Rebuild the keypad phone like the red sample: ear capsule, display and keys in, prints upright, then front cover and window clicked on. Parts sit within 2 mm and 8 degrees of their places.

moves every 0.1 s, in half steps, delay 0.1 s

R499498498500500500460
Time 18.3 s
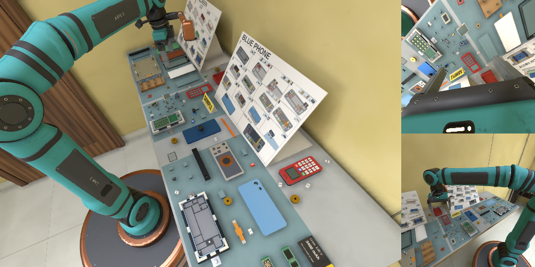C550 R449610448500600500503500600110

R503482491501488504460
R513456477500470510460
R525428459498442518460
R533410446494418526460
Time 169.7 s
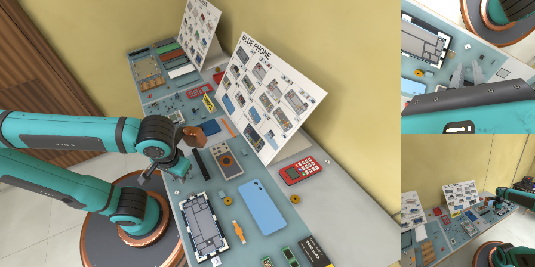C550 R459648326500600501412500548020

hold
hold
hold
R501500502
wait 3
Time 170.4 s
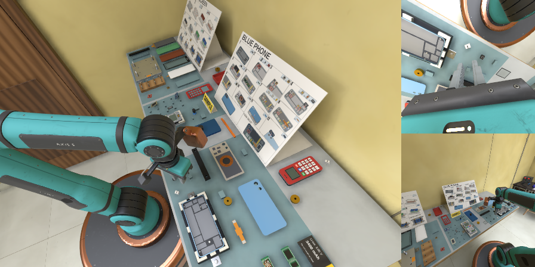C550 R459648326500600500412500548020

R490514490500494500500
R482530481500486500500
R474546472500482500500
R474552472500482500500
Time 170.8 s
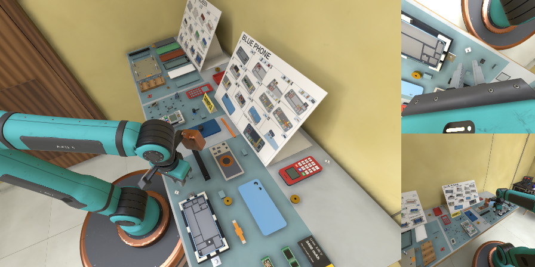C550 R457652324500600500409500542020

R479546480500488500500
R490532490
R498516497
hold
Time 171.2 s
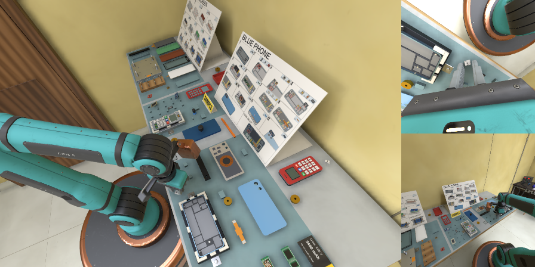C550 R455659321500600501407500537020

hold
hold
R498498501500498500497
hold
R500498500500500500497
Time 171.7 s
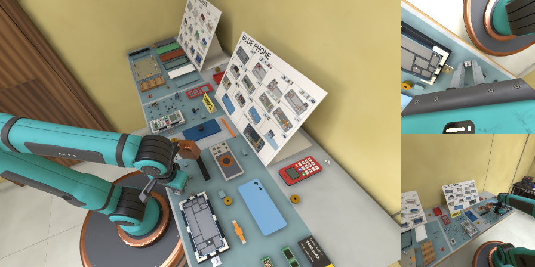C550 R455659321500600500407500537017

hold
R500500500500500500497
hold
R499500498500500500497
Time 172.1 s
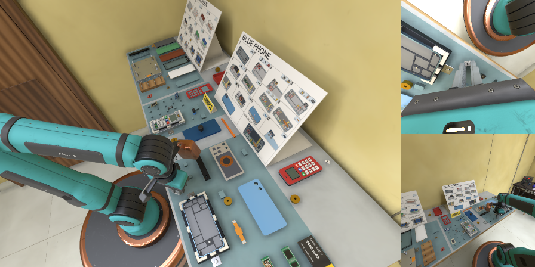C550 R455659321500600500407500537012

hold
hold
hold
R498468501
R497436507500496500500
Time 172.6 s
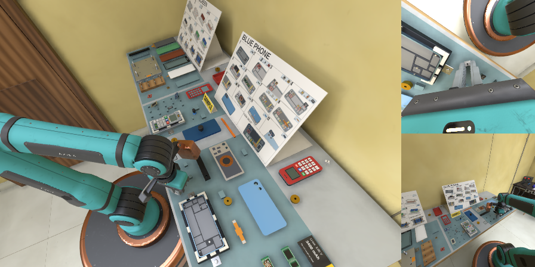C550 R455659321500600500407500537012

R488408535500478500500
R475406566500458500500
R467432586500438500500
R464462590500430500500
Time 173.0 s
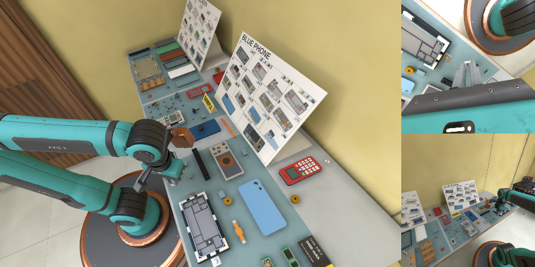C550 R453646326500600500404500526012

R466486589501424502500
R468494587501420502500
R468498587503414501500
R468500587503410501500
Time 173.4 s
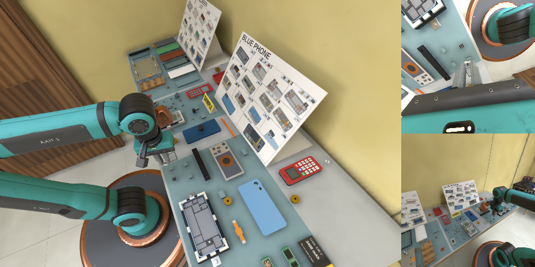C550 R447641341500600499402500482012

R466502589501406502500
R465502591501402502500
R465500594501400502500
R463500595502398503500
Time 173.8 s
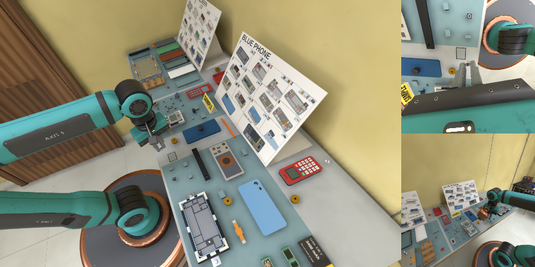C550 R441641357501600499426500432012

R463500598502398503500
R462502601502400503500
R460506608501402502500
R457520614501404502500
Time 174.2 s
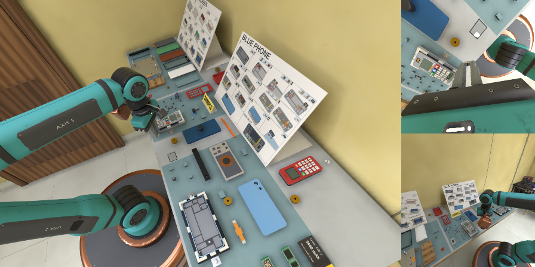C550 R434641373500600499479500402012

R457536614501410502500
R465552587501438502500
R478558553501466502500
R489544522
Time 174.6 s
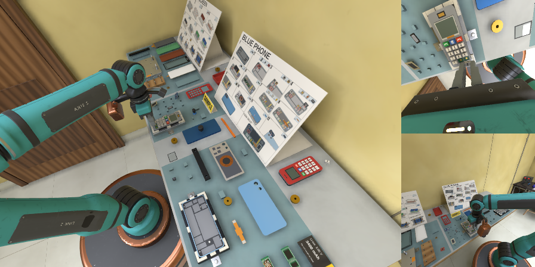C550 R427647392501600499532499405012

R496526508
hold
hold
R498500501501500502505
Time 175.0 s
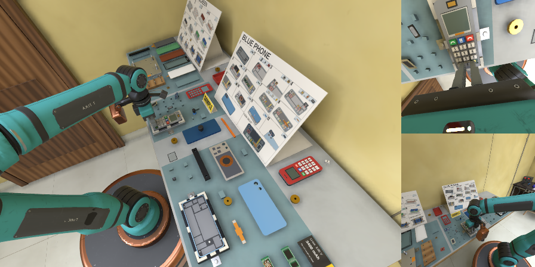C550 R426652394500600500537500407012

hold
R498500501500500500500
hold
hold
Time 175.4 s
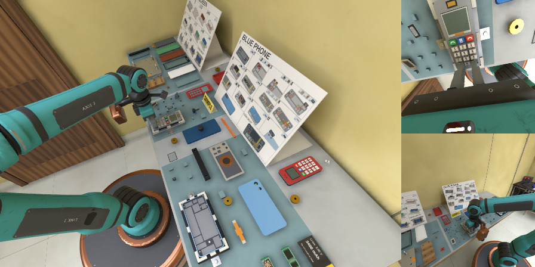C550 R426653394499600500536500407017

R500494500
R507472495
R520446486501504502500
R543440471502510503500
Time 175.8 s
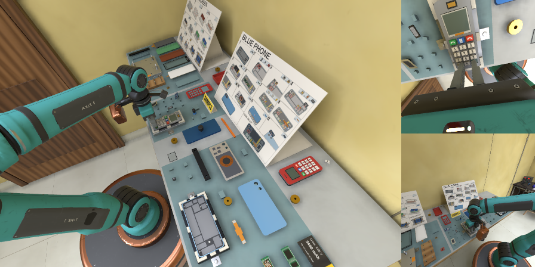C550 R427650394500600500537500407017

R566452455503514505500
R583468444503518505494
R588482440505520507500
R588492440505522507500
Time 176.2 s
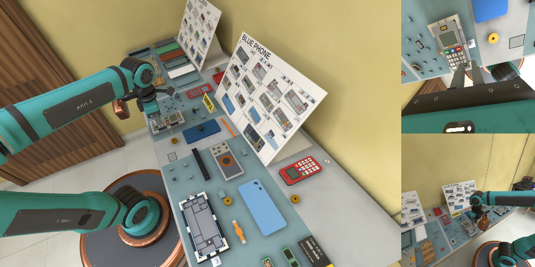C550 R438642386496600503528504404011

R588498440505524507500
R589500439505526507500
R591500438506528505500
R596500435507530507496
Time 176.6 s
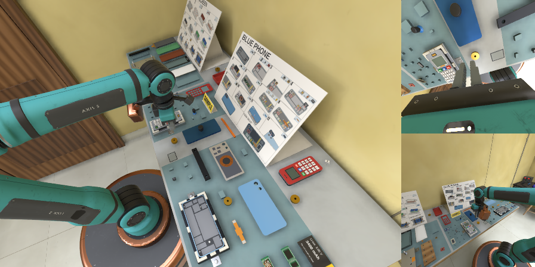C550 R454641376491599508514509401011

R600500434510534508500
R604500429510536508495
R609502426510540508500
R614500422513542508500
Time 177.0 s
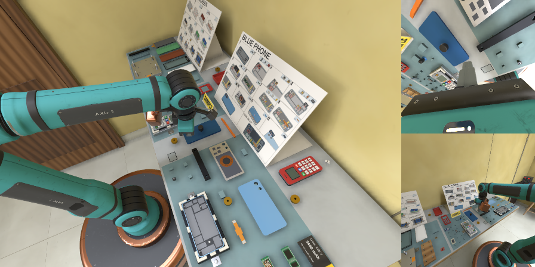C550 R469641366488598515496515401000

R621500418516546509500
R627500413517550508500
R630500411517554508500
R630500411518554505500
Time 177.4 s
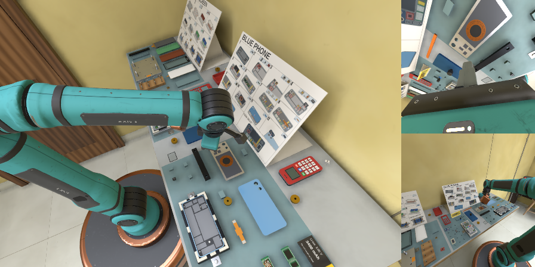C550 R490641352488595528469523408000

R630500411519554504500
R630502411520554501500
R632500413520554501500
R634500416519554499500
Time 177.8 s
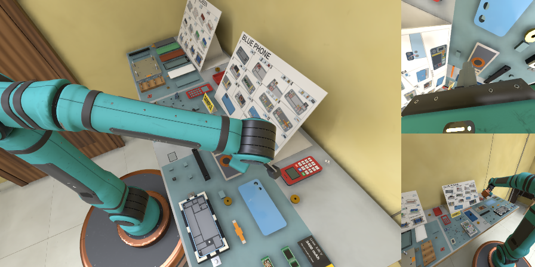C550 R514641337496591542440532426000

R636500419518552498500
R638500425517550496500
R644500434517548493500
R646500444517548493500
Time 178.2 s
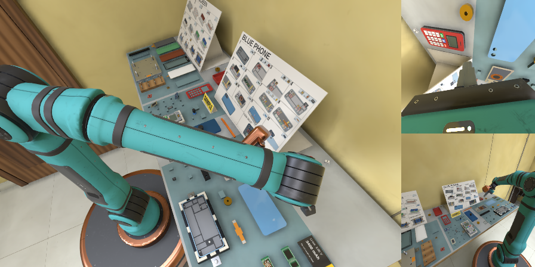C550 R538641322511585551421539452000

R651500465515544494500
R652502488513542494500
R647514516510536493500
R636528536510532493500
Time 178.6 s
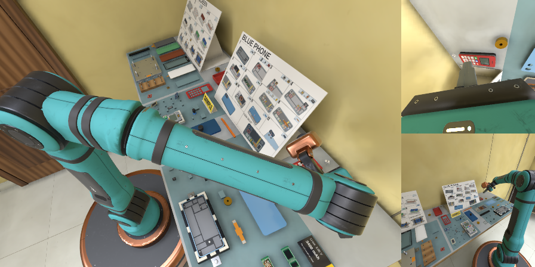C550 R564641315527580554413544479000

R602546537508522494500
R565558528504514495500
R527546515
R508526509
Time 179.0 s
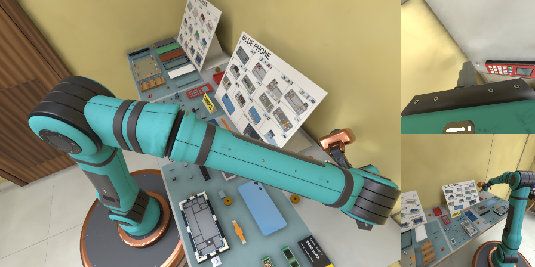C550 R584648320537577552412547494000

hold
hold
hold
R500510524
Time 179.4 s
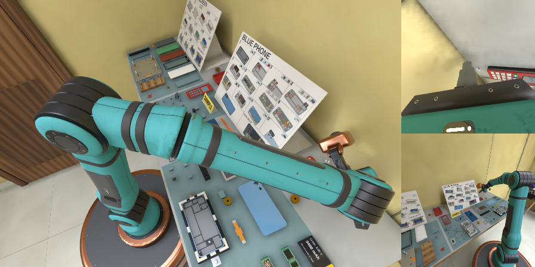C550 R585652321539576552412548495000

R501518548
R495520564
R490514563
R483504557
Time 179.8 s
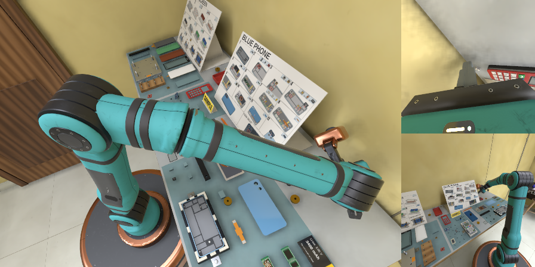C550 R585655329538576552412548495000

R480500555
R479498551
R478498546
R484496540
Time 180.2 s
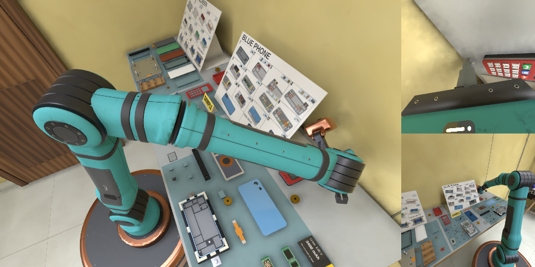C550 R581656339539576552412548495000

R485496532
hold
R494498509
hold
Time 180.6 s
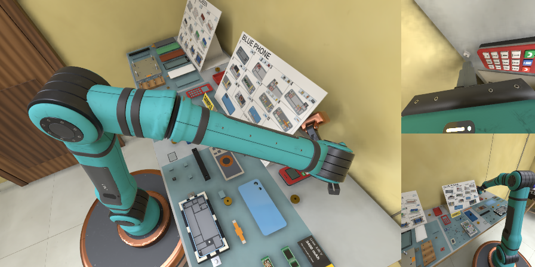C550 R579655343539576552412548495000

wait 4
R499496498
R497496499
R497496499
hold
hold
R500502500502500499500
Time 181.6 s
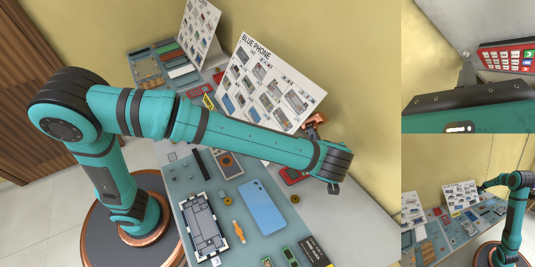C550 R579655343539576552412548495000

R501508502
R501510502502502499500
R500510500501502497500
R501504497502502496500
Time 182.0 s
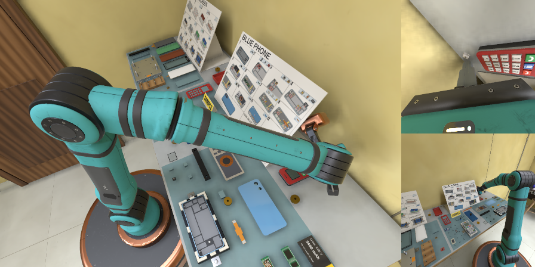C550 R580657343540576552413548496000

R503500493501502494500
R508498490503504493500
R511498488502504492500
R511496485502504492500
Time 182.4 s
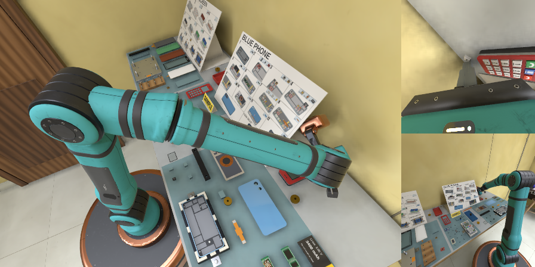C550 R581658342543574552414551498000

R510496483
R508496480502502496500
R506498481
R504498485
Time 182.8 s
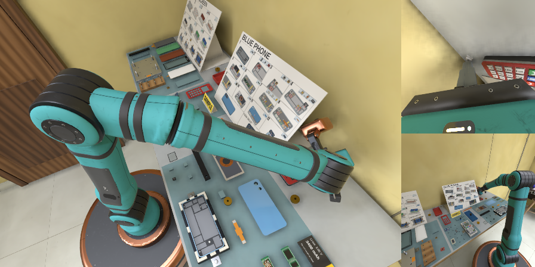C550 R583657339546572553416554500000

hold
hold
R497498499
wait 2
R498498494498500501500
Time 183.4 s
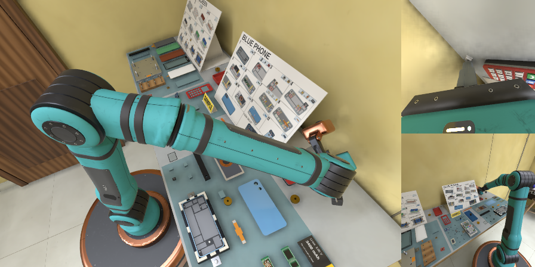C550 R583657337546571553416554500000

R500498486498498504500
R500498478
R499498477498498504500
R499498477499498503500
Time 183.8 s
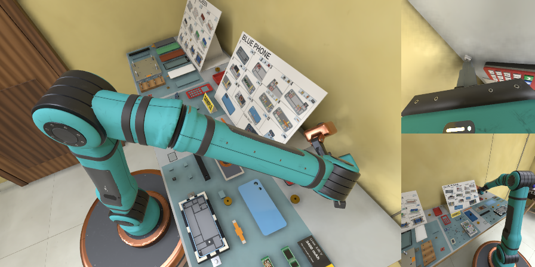C550 R583658335544573552415553499000

R499496474
R498498472
R498498475
R498498482
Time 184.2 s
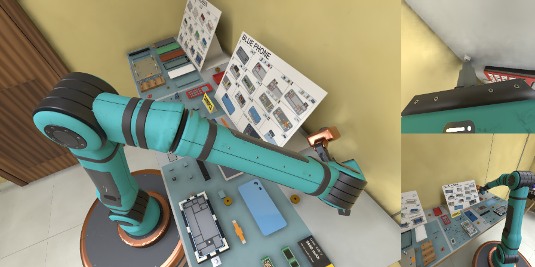C550 R583657330543573553414552498000

hold
hold
hold
R498494504497498499500
R497490507492492496500
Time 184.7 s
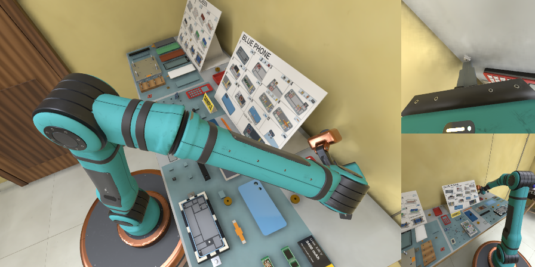C550 R583657329543573553414552498000

R505488507477474487500
R512490504461456478500
R517494500451440468500
R518498498450438462500
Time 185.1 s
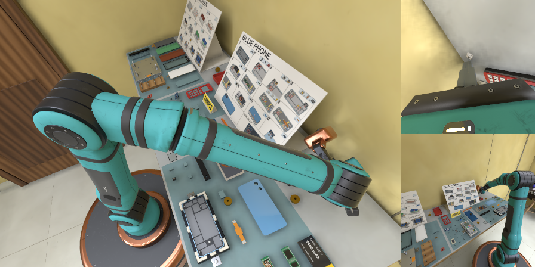C550 R584656329541577549419556481000

R512502497463450467500
R508504497475468478500
R503506498
R500506500495494496500
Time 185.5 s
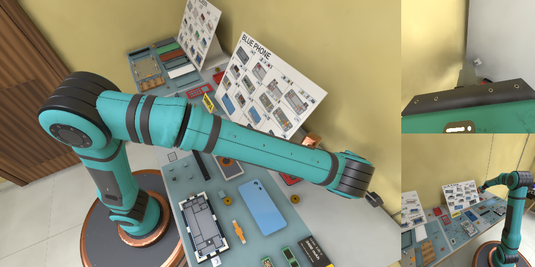C550 R587657329542580543443560444000

R498504501
hold
hold
hold
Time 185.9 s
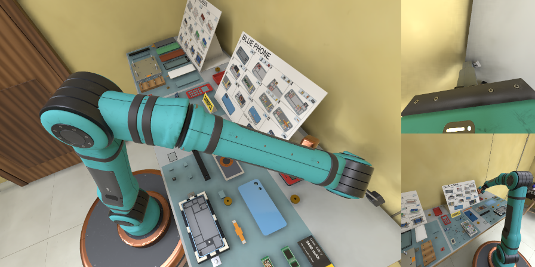C550 R587658329542580543446560441000

R496498498
R493498493
R487498487
R480498482498500501500
R474498476496500505500
